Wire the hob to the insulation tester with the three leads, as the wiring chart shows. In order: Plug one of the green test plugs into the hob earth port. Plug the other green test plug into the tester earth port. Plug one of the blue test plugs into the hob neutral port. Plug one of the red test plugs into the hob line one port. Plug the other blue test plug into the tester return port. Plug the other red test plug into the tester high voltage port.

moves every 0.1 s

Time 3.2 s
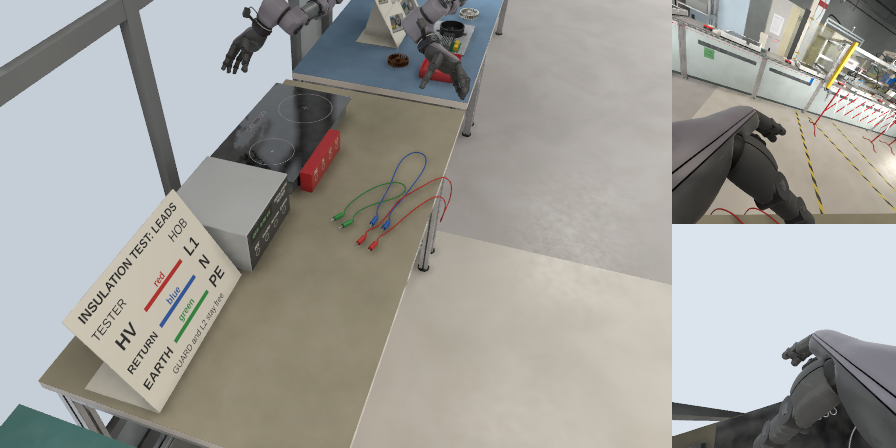C543 R421721664472574438438535570096t515488623i526605624m505606625r484606622l460602603e495689742 L575707609481555419402491517096t515512623i526395624m505394625r484394622l460398603e597684725

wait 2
Rr501490501l500498501
Rr504458494l505476507
Rr505437467l511447495
Rr503450447l512440467
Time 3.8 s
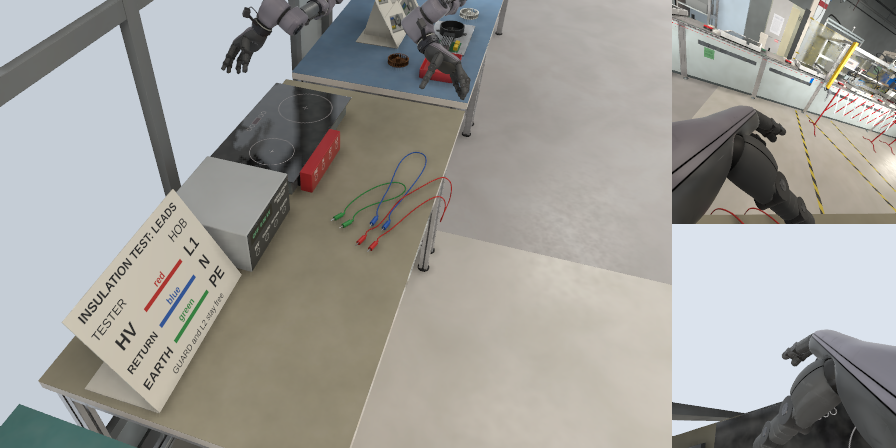C543 R421721664472574438438535570096t515488623i526605624m505606625r488561613l466573609e495689742 L575707609481555418402492517096t515512623i526395624m505394625r484394622l460398603e597684725

Rr501479458l507463454
Rr500497480l501491467
Rr500499493l499502485
Rr500500495l500501494
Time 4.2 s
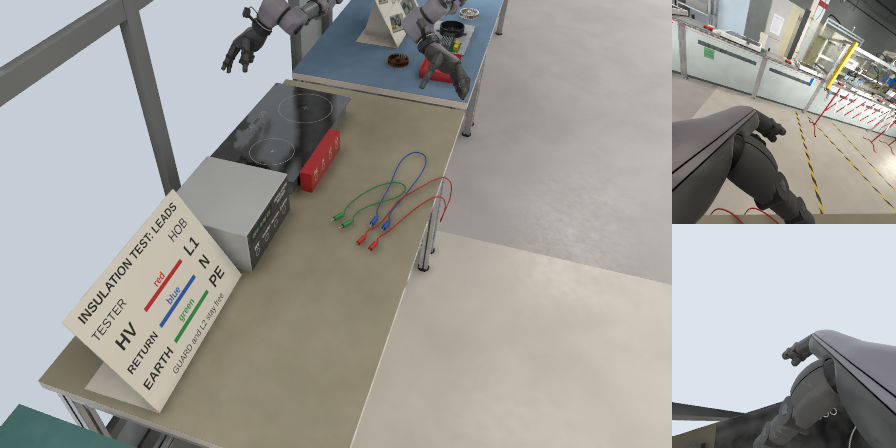C543 R421721664472574438438535570096t515488623i526605624m505606625r489539569l473538563e495689742 L575707609481555419402492517096t515512623i526395624m505394625r484394622l460398603e597684725

B501501500
B503504499
Rl500500499 B506508497
B510512496
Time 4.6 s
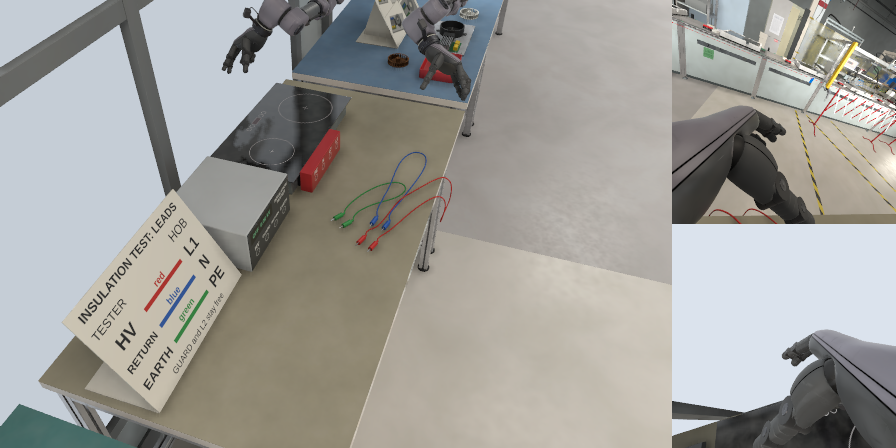C543 R422721663471574439438535570096t515488623i526605624m505606625r489540566l473538560e496689741 L576707607481555419402491517096t515512623i526395624m505394625r484394622l460398603e598684724

B514515494
B517519493
B520523492
B524527491
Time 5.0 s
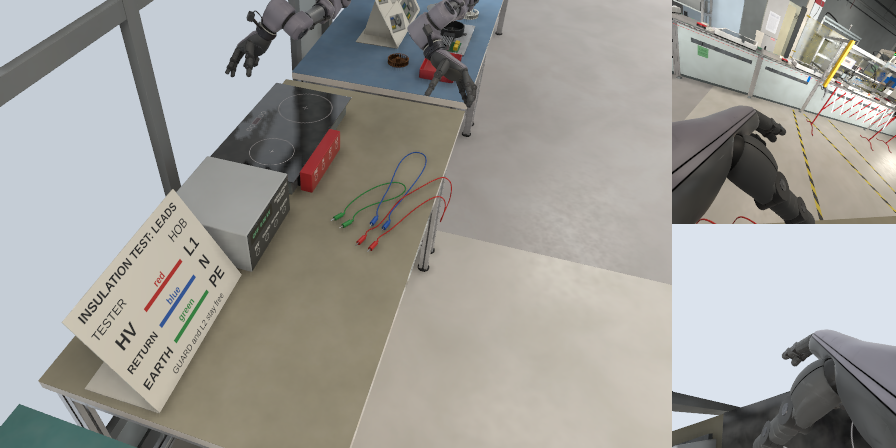C543 R425721656470574439440535572096t515488623i526605624m505606625r489540566l473538559e501689733 L578707597479555419402491519096t515512623i526395624m505394625r484394622l460398603e603684713

B526530489
B530534488
B532537487
B535540486
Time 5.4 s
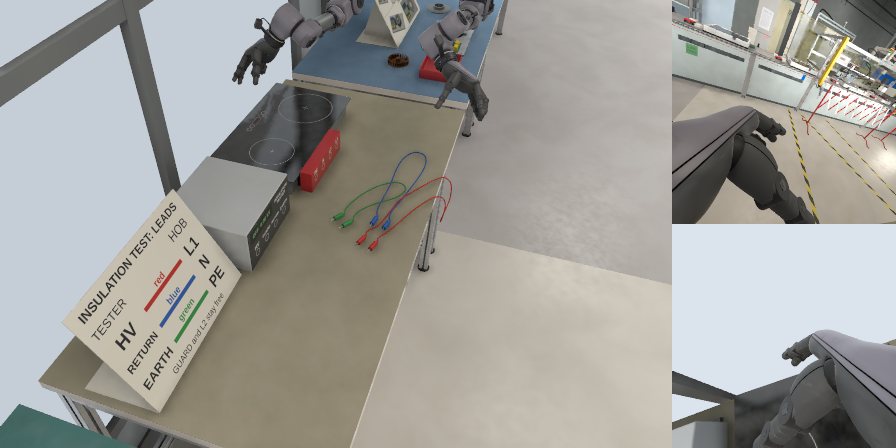C543 R432721643468574440442535574096t515488623i526605624m505606625r489540566l473538559e511689717 L583707580477555420403492522096t515512623i526395624m505394625r484394622l460398603e611684695

B536542485
B539545484
B543548483
B544549482
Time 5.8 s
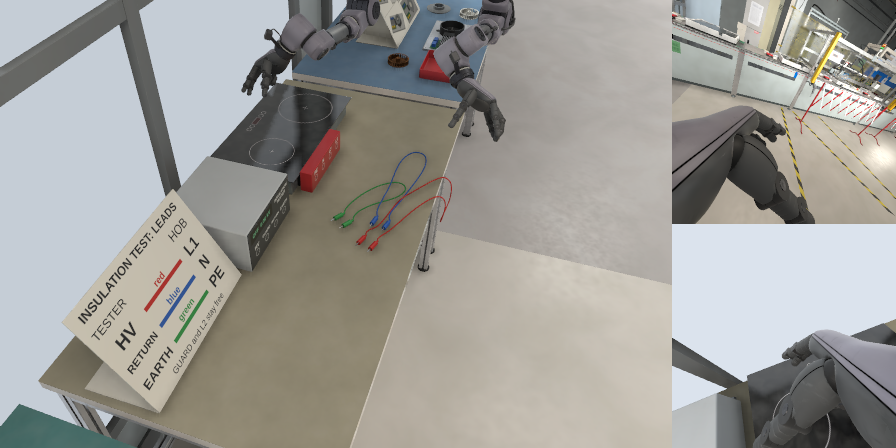C543 R440721629466574441445535576096t515488623i526605624m505606625r489540566l473538559e523689697 L588707559474555421404492526096t515512623i526395624m505394625r484394622l460398603e622684669

B546552481
B546553481
B549555480
B549555480
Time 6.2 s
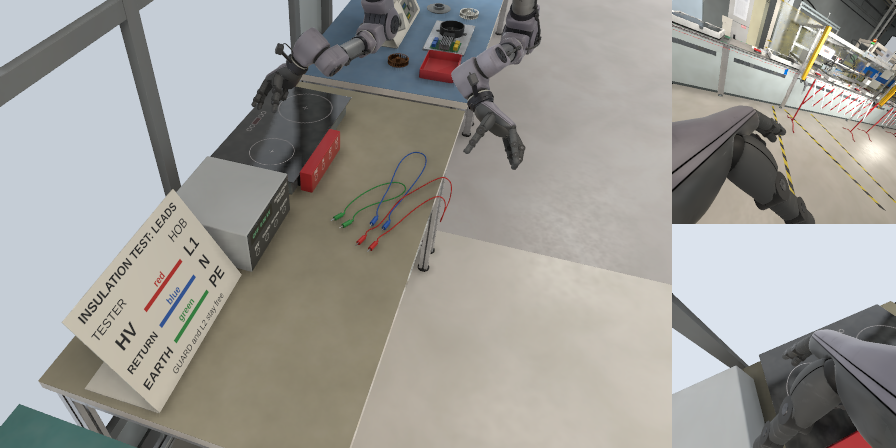C543 R450721605462573444450535579096t515488623i526605624m505606625r489540566l473538559e536689671 L594706526469555422406492532096t515512623i526395624m505394625r484394622l460398603e633684639

B551557480
B551558480
B551558479
B552559479
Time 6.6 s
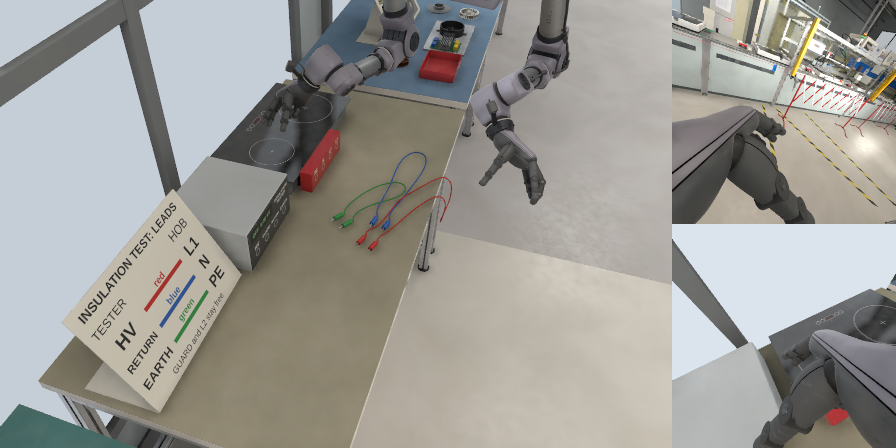C543 R459721583459574446455535582096t515488623i526605624m505606625r489540566l473538559e548689643 L597707495464555425408491538096t515512623i526395624m505394625r484394622l460398603e643684604

B551558479
B550557480
B550557479
B551557479
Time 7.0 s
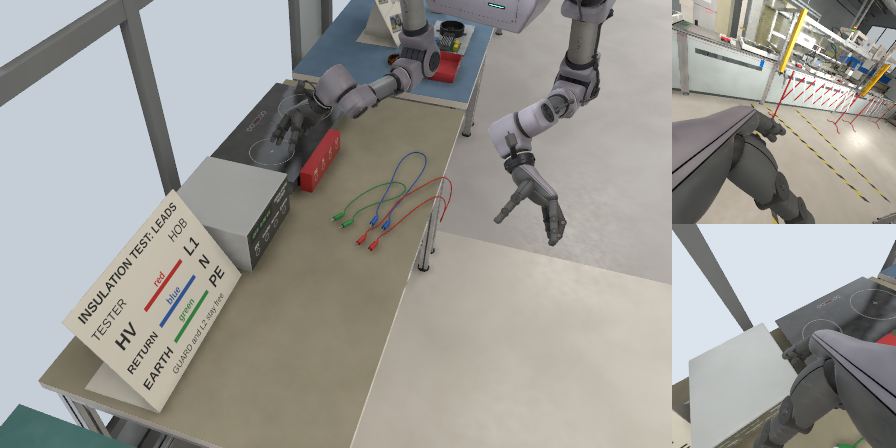C543 R466721559456574449460535585096t515488623i526605624m505606625r489540566l473538559e559689613 L599707463459555427410492543096t515512623i526395624m505394625r484394622l460398603e652684569

B548554481
B548554481
B546552481
B544550482
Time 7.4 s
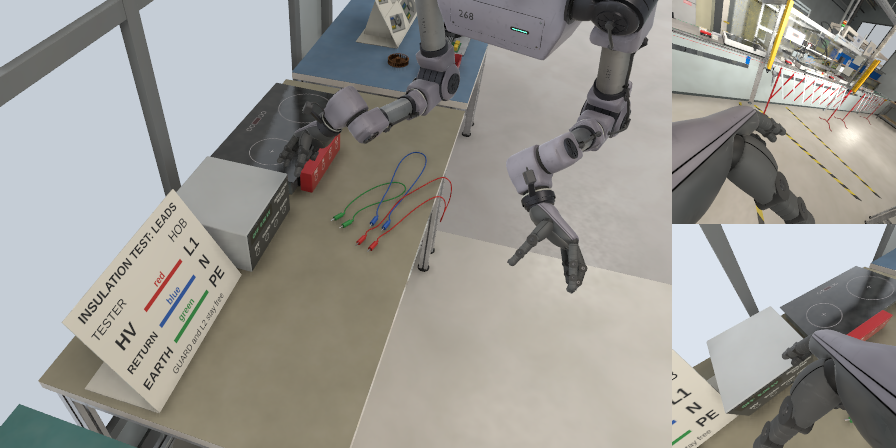C543 R471721536453573451465535587096t515488623i526605624m505606625r489540566l473538559e567689585 L599707433455555429413492548096t515512623i526395624m505394625r484394622l460398603e657684536

B543549483
B541547484
B538544484
B535539486
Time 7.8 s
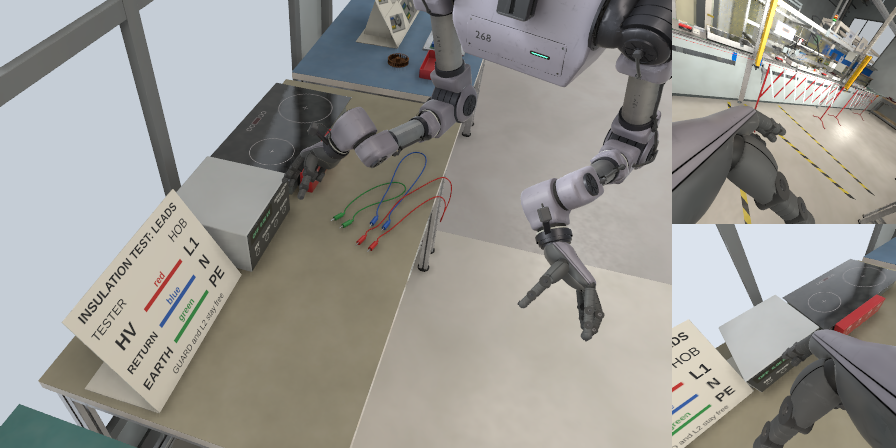C543 R475720516451573453469535588096t515488623i526605624m505606625r489540566l473538559e573689561 L597706407452555431415492553096t515512623i526395624m505394625r484394622l460398603e661684507

B533537487
B531535488
B527532488
B524528490
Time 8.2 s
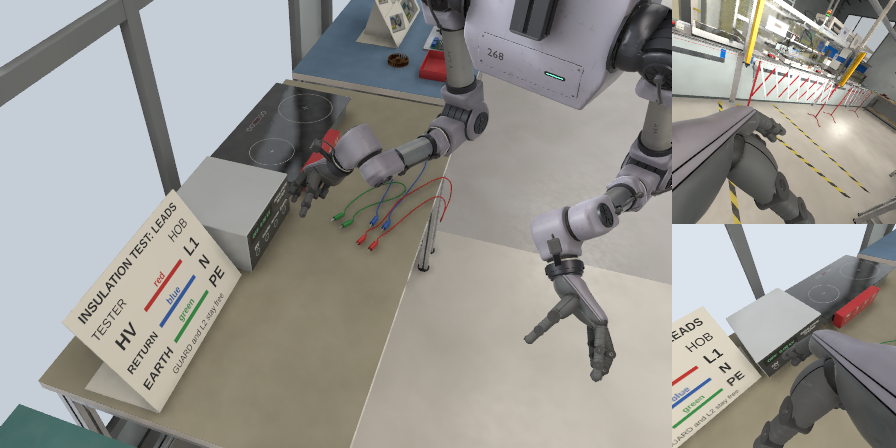C543 R477721502449574455472535589096t515488623i526605624m505606625r489540566l473538559e577689542 L595707390450555433417492555096t515512623i526395624m505394625r484394622l460398603e662684485

B521524491
B517520493
B514517494
B511513496
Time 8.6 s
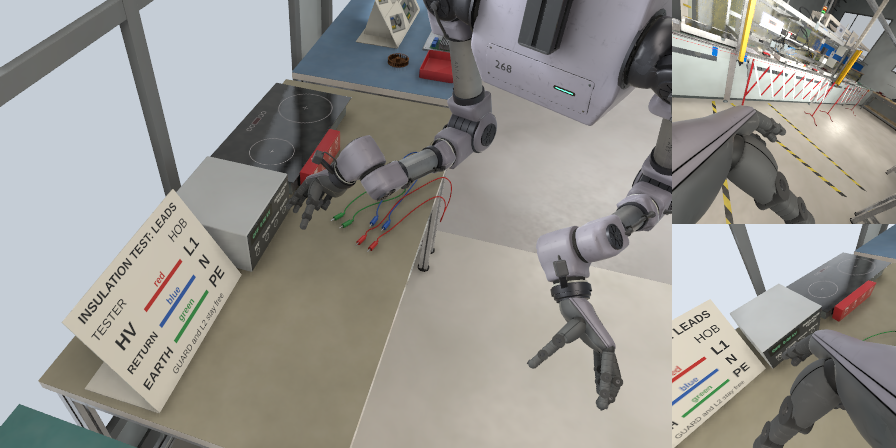C543 R478721492448574457474535590096t515488623i526605624m505606625r489540566l473538559e579689531 L594707376448555434419492558096t515512623i526395624m505394625r484394622l460398603e663684472

B508509497
B505505498
hold
hold
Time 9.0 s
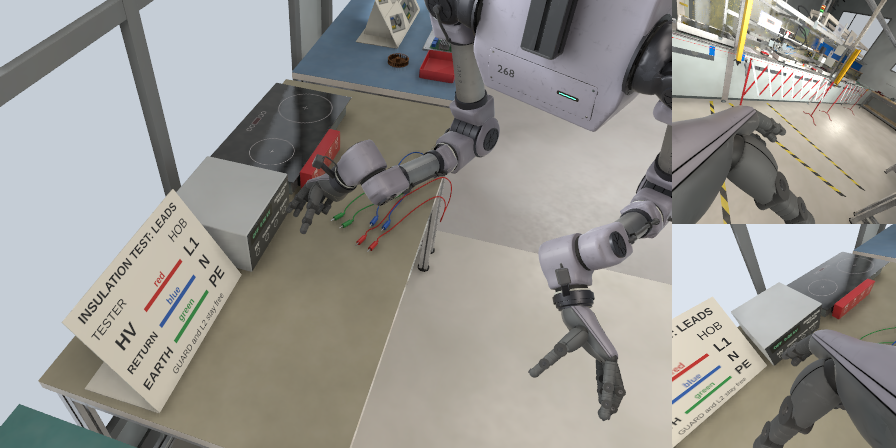C543 R478721490448574457475535590096t515488623i526605624m505606625r489540566l473538559e579689528 L593707373448555435419492558096t515512623i526395624m505394625r484394622l460398603e663684468

hold
hold
hold
R501503505502498499500t500503501i500497501m500497500
R503507509504497497500t500506501i499494501m500493500
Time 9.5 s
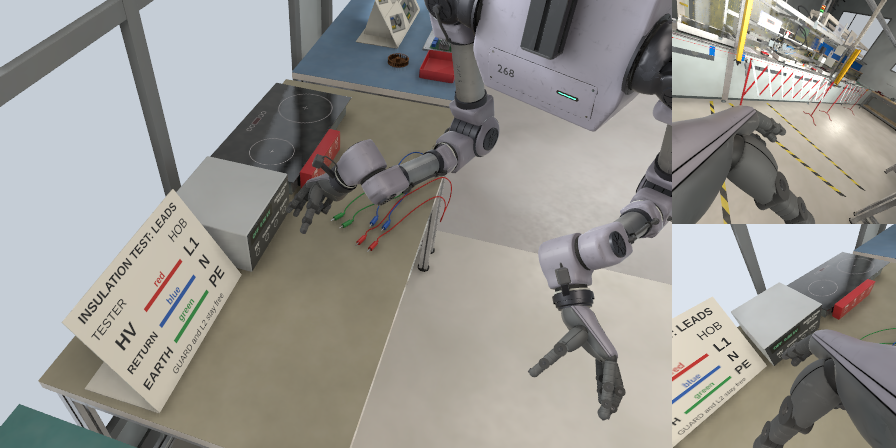C543 R478721490448574457474534590096t515488623i526605625m505606625r489540566l473538559e579689529 L593707373448555435419492558096t515512623i526395624m505394625r484394622l460398603e663684469

R505510514506495495500t500509501i499491501m500491500
R506513517507494494500t500510501i499490500m500490500
R507515521509493493500t500510500i499490500m500490500
R507517523510492493500t500511500i499490500m500489500
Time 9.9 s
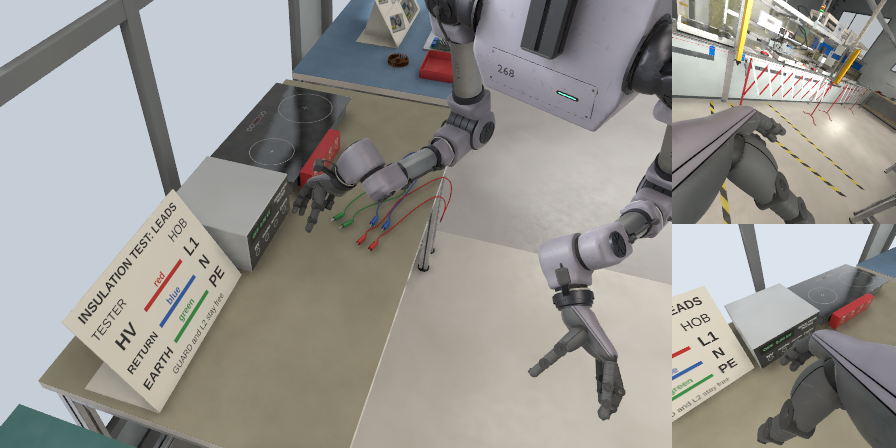C543 R481727497458582461469527591077t515500625i525592626m505593625r489540566l473538559e578689536 L593707373448555435419491558096t515512623i526395624m505394625r484394622l460398603e663684468

R507518524511492492500t500511500i499490500m500489500
R508518524511493492500t500511500i499490500m500489500
R509518524511493492500t500511500i499490500m500489500
R509519525512493493500t500510500i499490500m500489500
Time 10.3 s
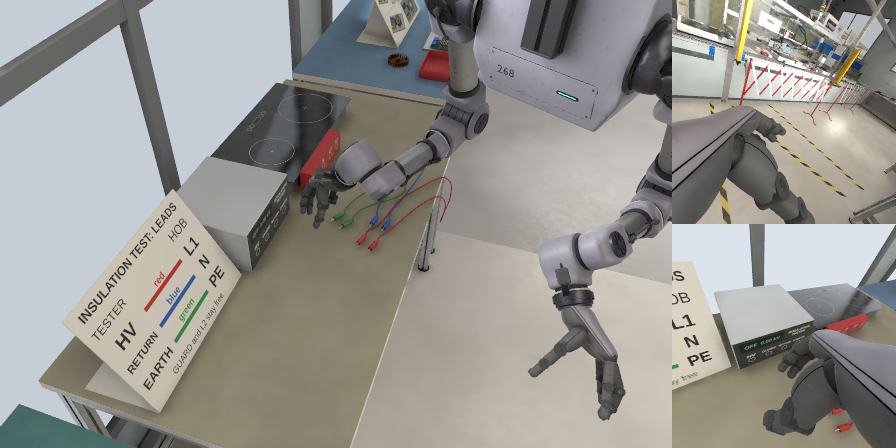C543 R485735508472592471461517591050t515514625i523579626m505579625r489540566l473538559e576687545 L593707373448555435419491558096t515512623i526395624m505394625r484394622l460398603e663684468

R508519524512493493500t500509500i499489500m500489500
R508519523512493493500t500509500i499494500m500490500
R509519524512494493500t500508500i499494500m500495500
R509519525512494493500t500504500i500496500m500497500
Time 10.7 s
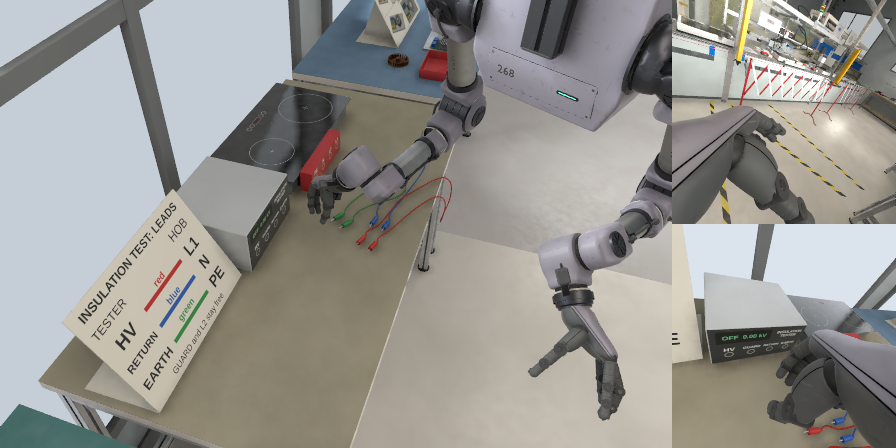C543 R489742517483597483454507589029t515524625i522569626m505567625r489540566l473538559e575686550 L593707373448555435419491558096t515512623i526395624m505394625r484394622l460398603e663684468

R509520525512494493500t500501500
R509520524513495494500t500507498i500495499m500495499r500500499l500500499
R509520524513495494500t500502500i500499500m500499500r500501500l500500501
R510521525514495494500l500500501
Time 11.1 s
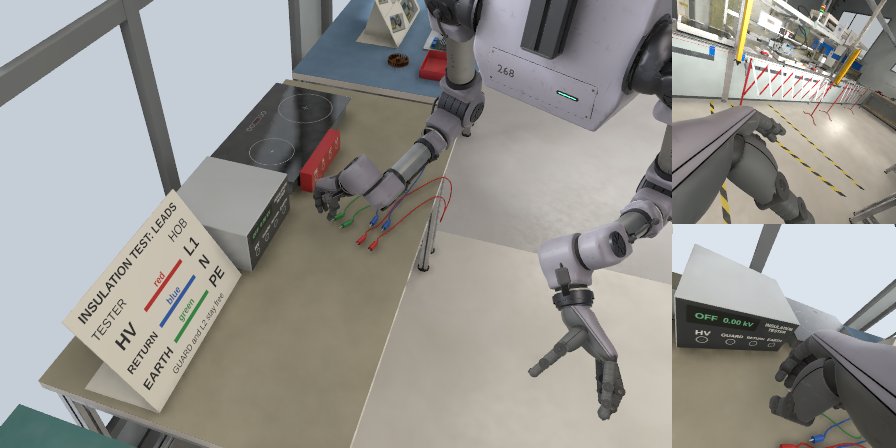C543 R494751529494600502447495584018t515530624i522564625m505563625r489540566l473538559e575685553 L593707373448555435419492558096t515512623i526395624m505394625r484394622l460398603e663684468

R510521526514495494500i500502500
R510521525514496495500
R510522526514496495500r500499500l500500499
R510522525514497496500
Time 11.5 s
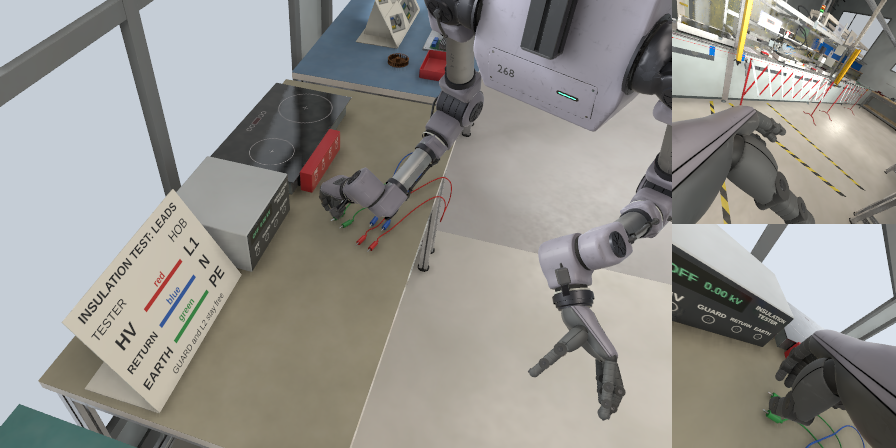C543 R498760541501597523440483578021t515529625i522565625m505565625r489540566l473538560e574685553 L593707373448555435419492558096t515512623i526395624m505394625r484394622l460398603e663684468

R510521524513497496500
R509519521512498496500
R508516519510498497500
R506513515509499498500
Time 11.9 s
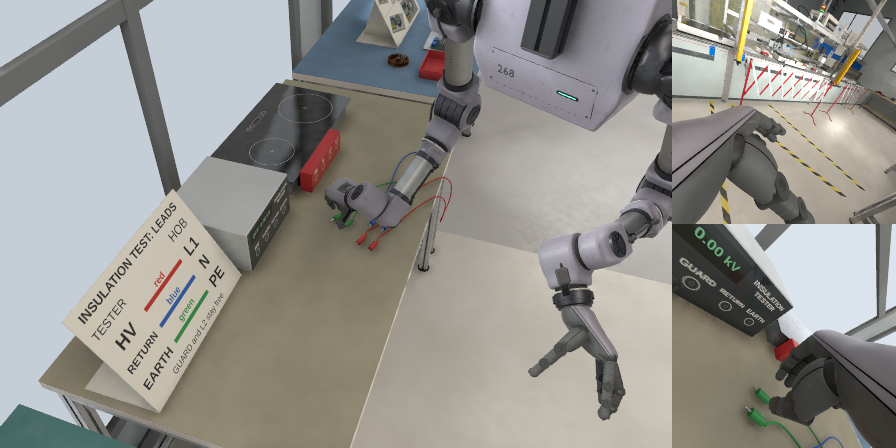C543 R502767550505592538437474573022t515529625i522566625m505565625r489540566l473538559e573686552 L593707373448555435419492558096t515512623i526395624m505394625r484394622l460398603e663684469

R505510512507499499500
R503507508504499499500
R502504505
R501501502501500500500
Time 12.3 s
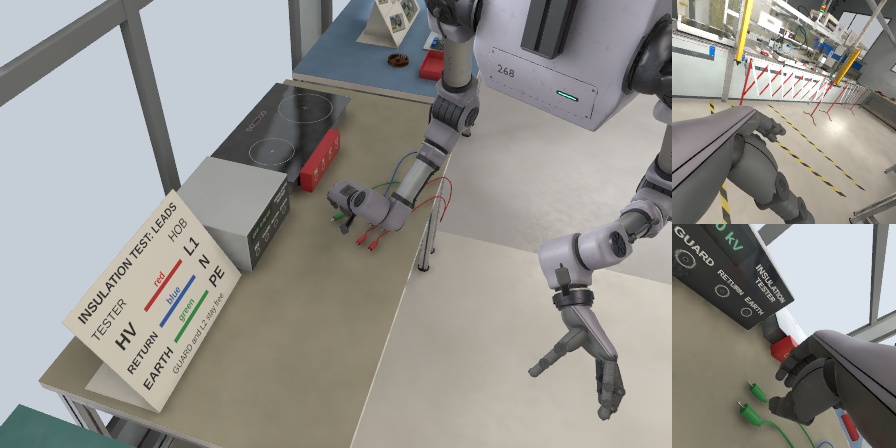C543 R504771555506589546435469569022t515529625i522566625m505565625r489540566l473538559e572686550 L593707373448555435419492558096t515512623i526395624m505394625r484394622l460398603e663684469

hold
R500500499
R500501500499500500500
R500501503496500500500
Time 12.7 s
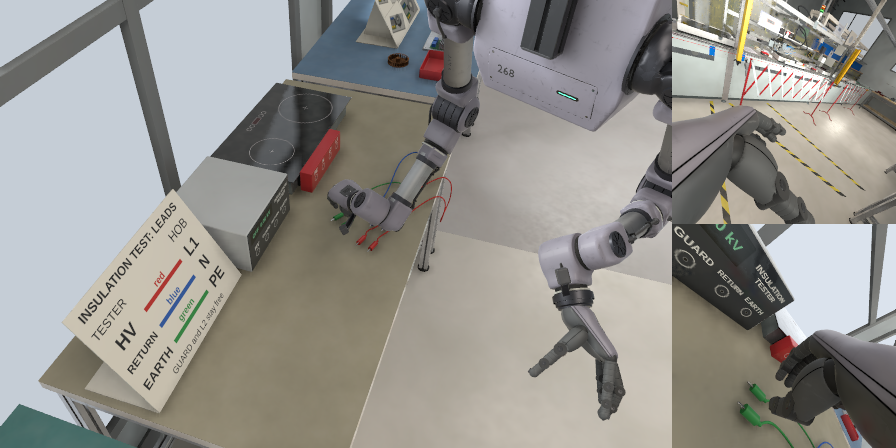C543 R504771555506589546435469569022t515529625i522566625m505565625r489540566l473538559e572687550 L593707373448555435419492558096t515512623i526395624m505394625r484394622l460398603e663684469

R500502506492500500500
R499503509488500501500
R499504511485500501500
R500506512483501502500
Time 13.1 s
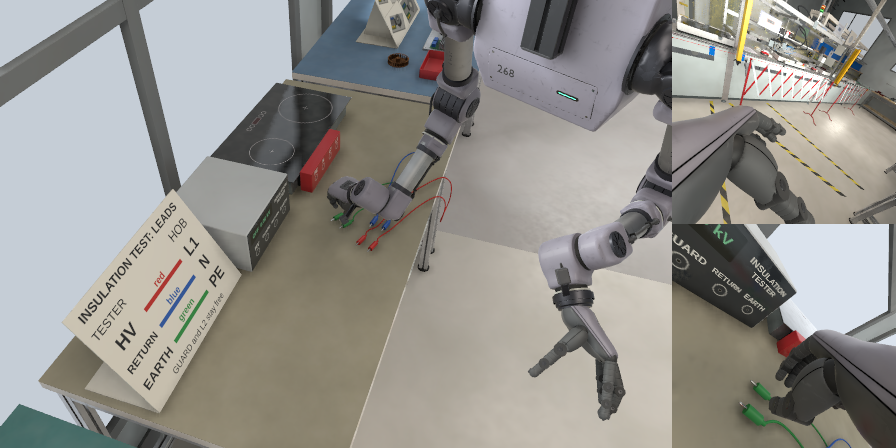C543 R503773558505595531435479574022t515529625i522566625m505565625r489540566l473538559e573683558 L593707373448555435419491558096t515512623i526395624m505394625r484394622l460398603e663684468

R500507513482501502500
R499509512482501502500
R499510511483502502500
R500513510485503502500
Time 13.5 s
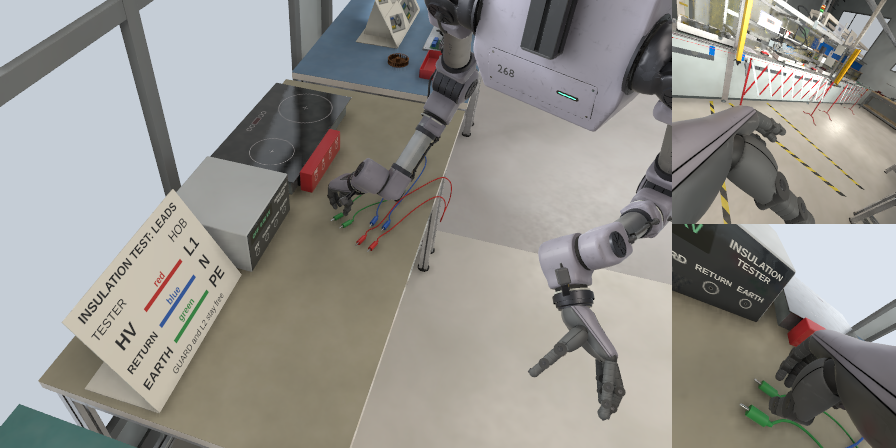C543 R503777562503600506437497578022t515529625i522566625m505565625r489540566l473538559e573677569 L593707373448555435419491558096t515512623i526395624m505394625r484394622l460398603e663684468

R500515508488503502500
R500517506491502501500
R500518504494501501500
R500515502
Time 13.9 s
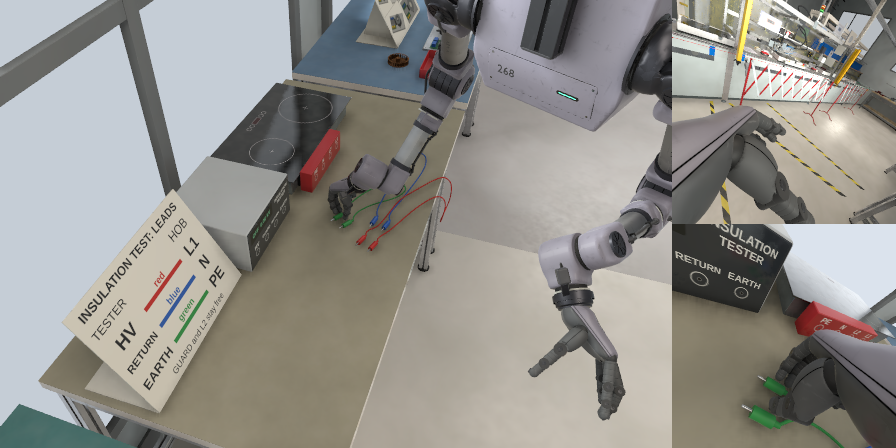C543 R503784564500600492440506580022t515529625i522566625m505565625r489540566l473538559e571677571 L593707373448555435419491558096t515512623i526395624m505394625r484394622l460398603e663684468

R501511500499500500500
R501507499
Rm500504502
hold
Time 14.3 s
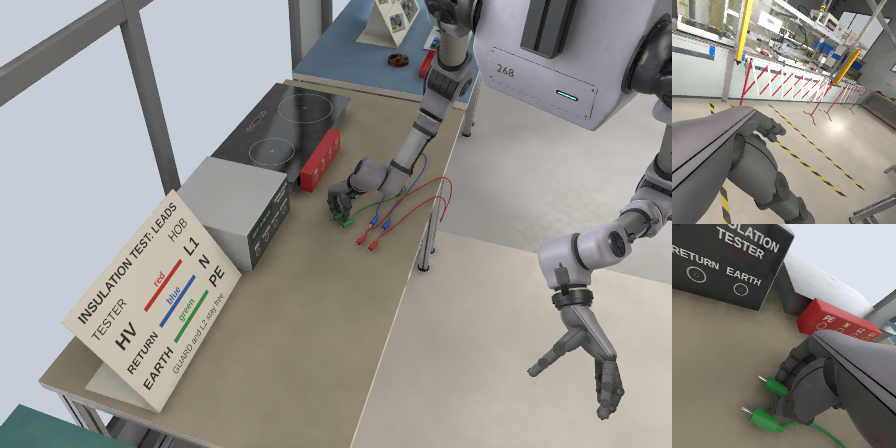C543 R503786565500600492440506580019t515528625i522563624m505562624r489540566l473538559e570677570 L593707373448555435419491558096t515512623i526395624m505394625r484394622l460398603e663684469

Ri500504502m500506503
Rt500503500i500503502m500502502
R503508497t500506500i500499501m500498502
R503509498t500506500i500498501
R504509497t500506500i500498501m500497501
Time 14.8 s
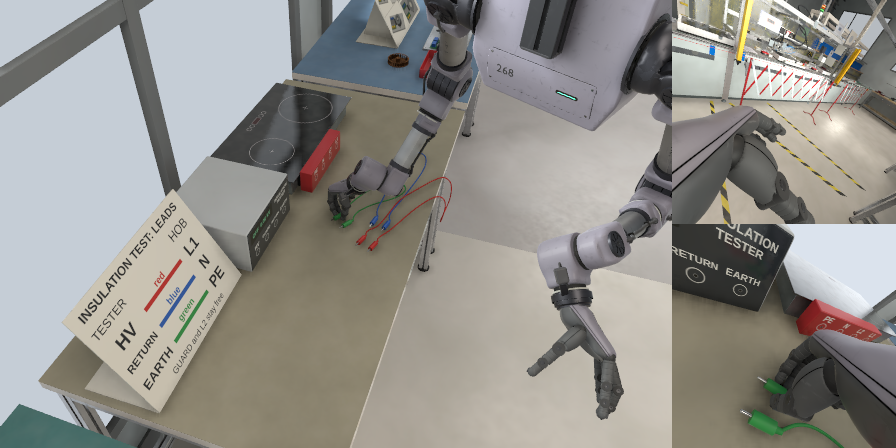C543 R502786565500600493440506579012t515532625i522560625m505559624r489540566l473538559e570677570 L593707373447555435419491558096t515512623i526395624m505394625r484394622l460398603e663684469

Rt500502499i500498501m500502501
Ri500497501
Ri500496500
Rt501512497i500497499m500497499r500501499
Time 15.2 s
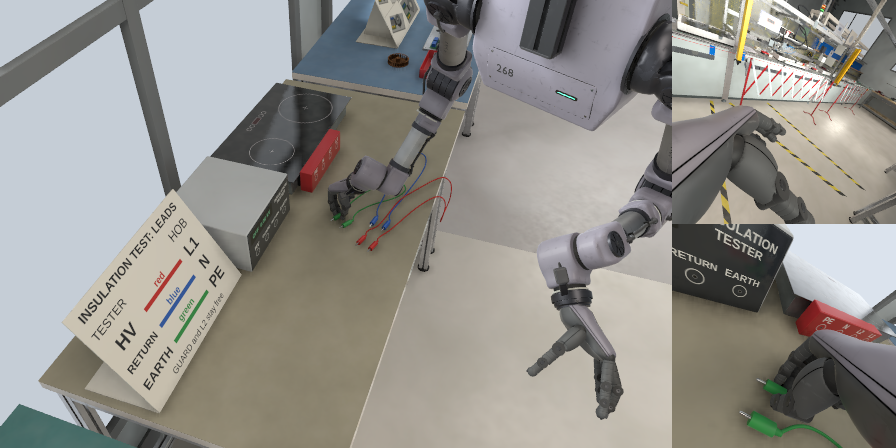C543 R502785566499600493440505579011t515532625i521558625m505560624r489540566l473538559e570677570 L592707373447555435419491558096t515512623i526395624m505394625r484394622l460398603e663684469

Rt502523493i499493497m500492497r500500497l500500498
Rt503530488i499489495m500488495
R505508495r500500497l500500497
R506500496498503498500r500500497
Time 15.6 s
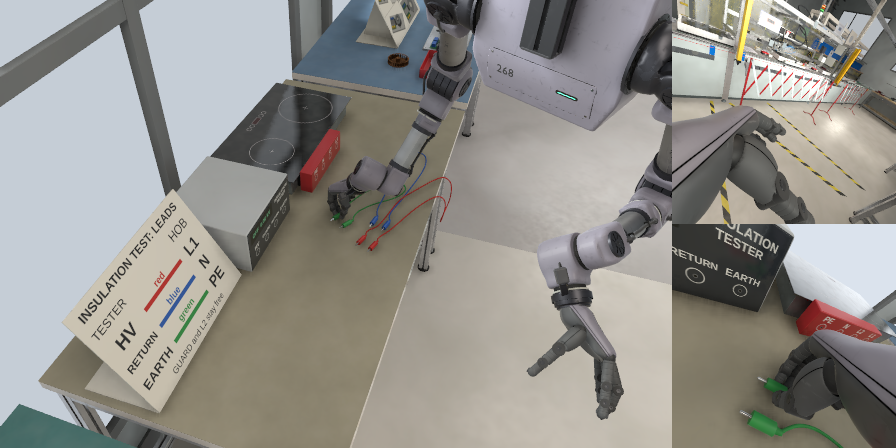C543 R502786565500600492440506580007t514537624i522559625m505559624r489540562l473538556e570677570 L593707373448555435419491558096t515512623i526395624m505394625r484394622l460398603e663684469

R506491498497505498500t504526489r500500497l500500498
R504481504496508497500r500500497l500500498
R502475509495512497500t503518493i499491497m500491496r500501497l500500498
R504478511493515496500t503519493r500501497l500501498
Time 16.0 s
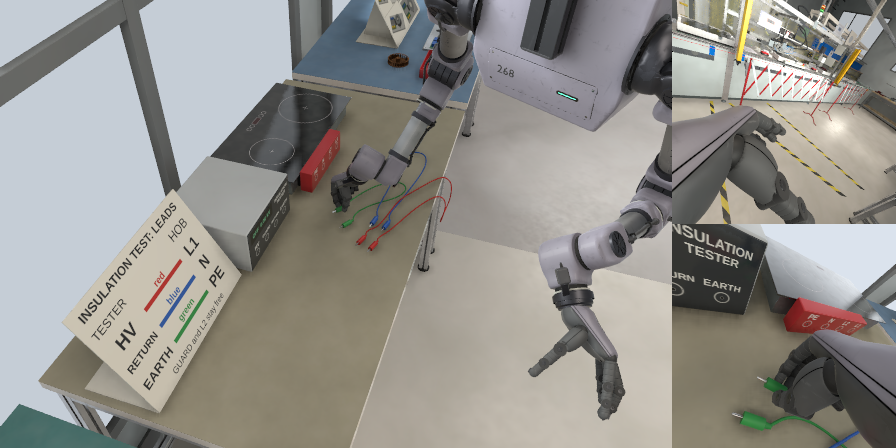C543 R504779566501599487450512586007t515537624i522559625m505560625r489540559l473538554e570673576 L593707373448555435419491558096t515512623i526395624m505394625r484394622l460398603e663684468

R506482512492517496500t503522491i499489496m500489495l500501498
R506486515492517496500t503524490i499488496m500488495r500501498l500501498
R506490517493517496500t503525489i499487495m500488494
R506494517492517497500r500501499l500501499
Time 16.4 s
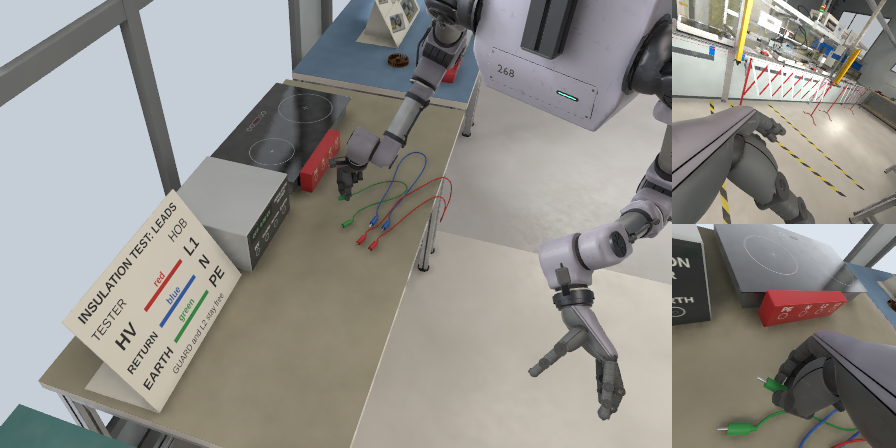C543 R507773572502597475473524593007t514537624i522559625m505560625r488542556l473539552e567664587 L593707373448555435419491558096t515512623i526395624m505394625r484394622l460398603e663684468

R506496518492517498500t503523490i499489496m500489495r500501499l500501499
R506498518492517498500t504525489i499488496m500488495l500501499
R506500519492517498500t503518493i499491497m500491496l500501499
R505503520492518499500t503519493
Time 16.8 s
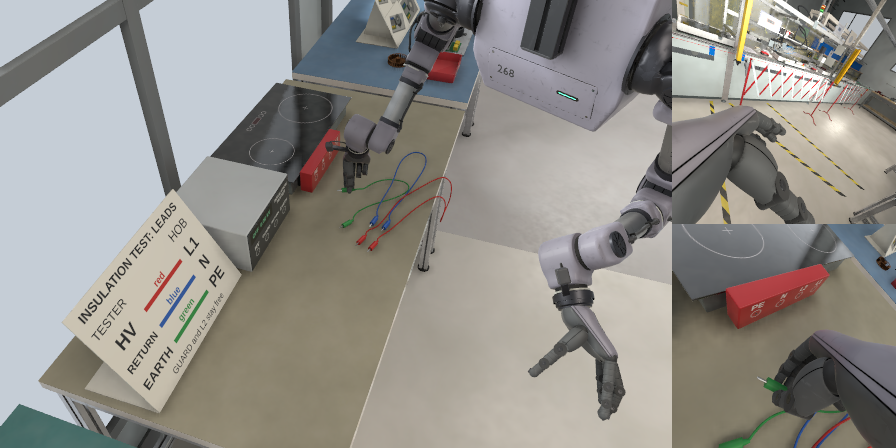C543 R509772579496593464498536593007t515537624i522560625m505560625r488543555l472540551e562657594 L593707373448555435419491558096t515512623i526395624m505394625r484394622l460398603e663684468

R504505520492517500500t503521491i499489496m500489495
R502506519492517501500t502518493i499491497m500491496
R500507520492516501500t502520492i499490496m500490495
R497508518493514501500t503523491i499489496m500489495
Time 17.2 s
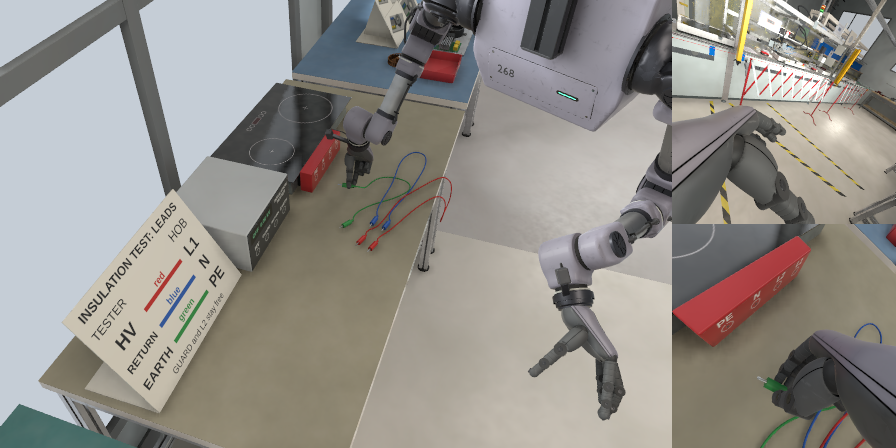C543 R510775588484588455522548585007t515537624i522559625m505560625r488543555l472540550e559653596 L593707373448555435419491558096t515512623i526395624m505394625r484394622l460398603e663684468

R495508514495512501500t503525489i499487495m500487494
R494508510496509501500t503522491i499489496m500489495
R494506506497506501500t502520493i499491497m500490496
R495504503t502518493m500491496
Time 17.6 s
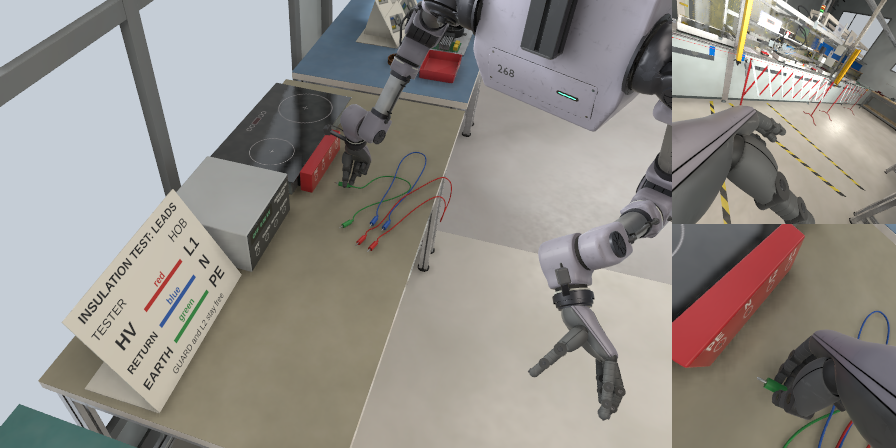C543 R507777591477585452531553579008t514537624i522559625m505560625r488543555l472540550e556654595 L593707373448555435419492558096t515512623i526395624m505394625r484394622l460398603e663684468

R498501501500501500500
hold
hold
R492500505500502499500
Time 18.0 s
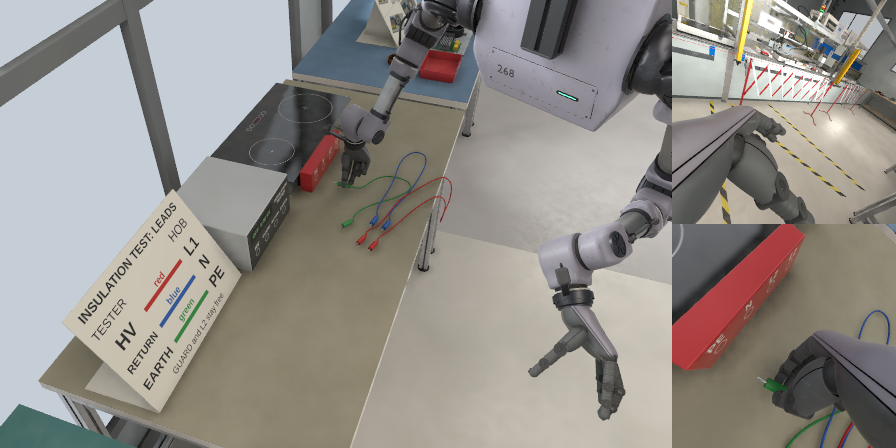C543 R507778591477585452531553579008t514537624i522559625m505560625r488543555l472540550e556655595 L593707373448555435419492558096t515512623i526395624m505394625r484394622l460398603e663684469

R485500509499504497500
R480499511499505497500
R482499511499505497500
R485500509
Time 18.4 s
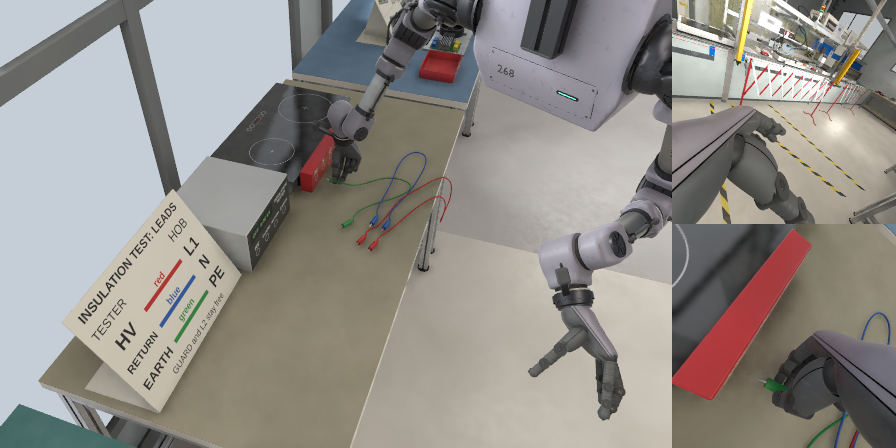C543 R500777596477585452538553576008t514537624i522559625m505560625r488543555l472540550e548655594 L593707373448555435419492558096t515512623i526395624m505394625r484394622l460398603e663684469

R485500507500501499500
R487500504
R489500504
R490500504
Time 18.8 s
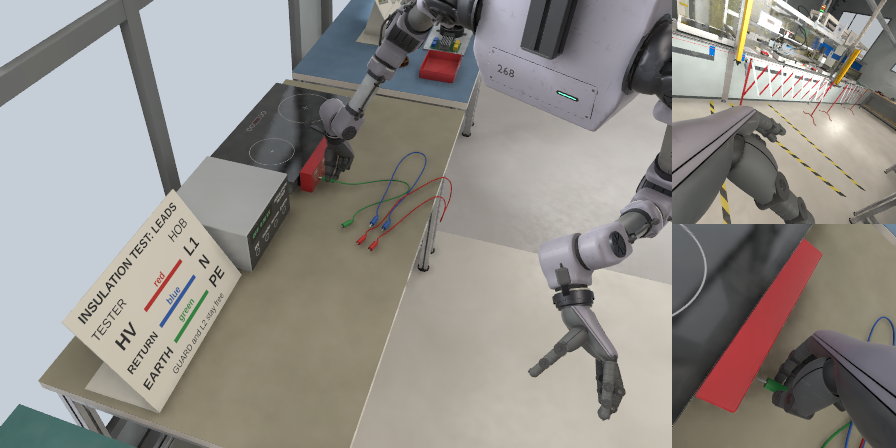C543 R494778598477585452539553575008t514537624i522559625m505560625r488543555l472540550e544656593 L593707373448555435419492558096t515512623i526395624m505394625r484394622l460398603e663684469

R489499504
R490499503
R490499502501500500500
R491498500507499498500t503520492i499490496m500489495
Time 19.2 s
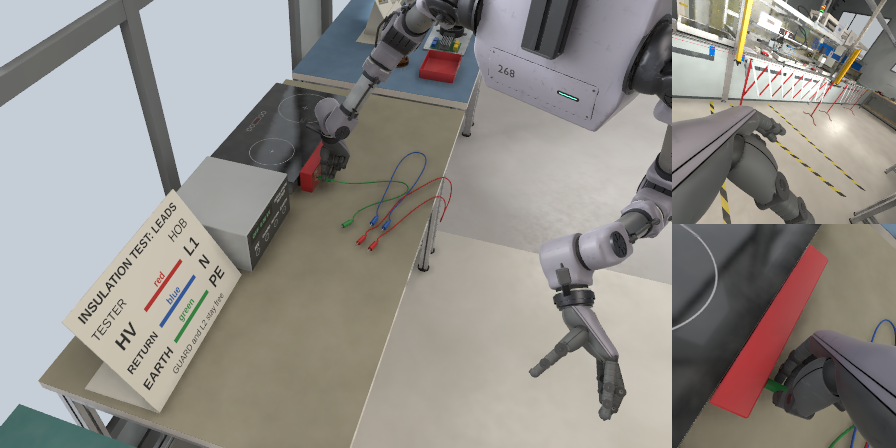C543 R491778599478585453540552575008t514537624i522559625m505560625r488543555l472540550e541657592 L593707373448555435419492558096t515512623i526395624m505394625r484394622l460398603e663684468

R491497498514499495500t504523491i499489496m500488494
R491497496518500494500t505525489i499487495m500486493
R491497496519500495500
R491498497519500495500
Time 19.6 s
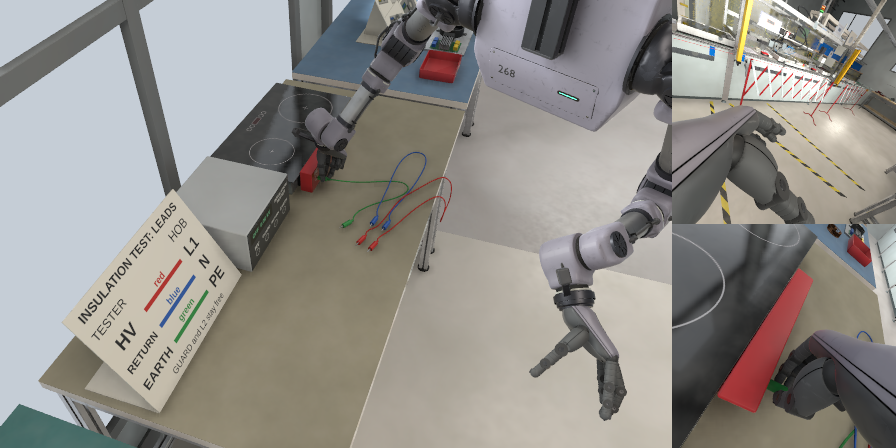C543 R490777599487596476543528586007t514537624i522559625m505560625r488543555l472540550e541662588 L593707373448555435419492558096t515512623i526395624m505394625r484394622l460398603e663684469

R490498497519500495500
R490498496519500494500
R490498497517499495500
R491498500504499500500
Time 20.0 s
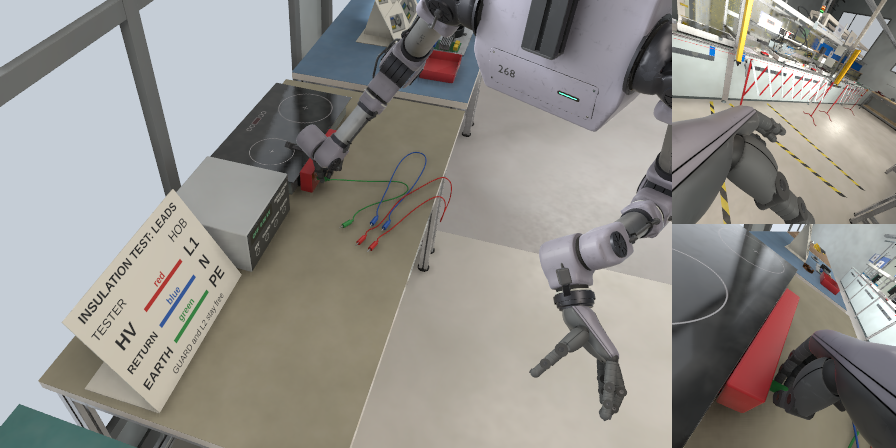C543 R490778598496600498545504589007t514537624i522559625m505560625r488543555l472540550e540672577 L593707373448555435419492558096t515512623i526395624m505394625r484394622l460398603e663684469

R492498503491499505500
R492497506484499508500
R492498505483500508500
R491498505482500508500
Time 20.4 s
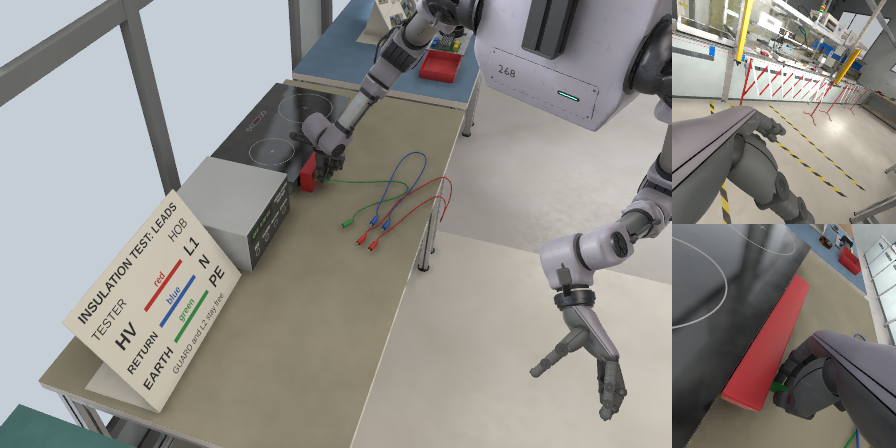C543 R490778599488597480544523587007t513537624i522559625m505560625r488543555l472540550e541665585 L594707373448555435419492558096t515512623i526395624m505394625r484394622l460398603e663684468

R491497505481499509500
R493498505481499508500
R493498504483499508500
R492497503490499506500
